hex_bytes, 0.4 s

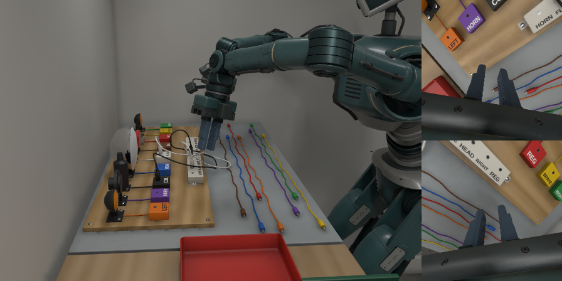R 5 342 1464, -23 97 12, -82 -26 51, 21. L -11 341 1032, -21 96 -17, 71 27 65, 21. Base. Camera 494, 0 30 95, 100 0 0

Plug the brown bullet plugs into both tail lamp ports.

4CC8EA8BA803433447D585F190782F80844EBFAD5A800800800
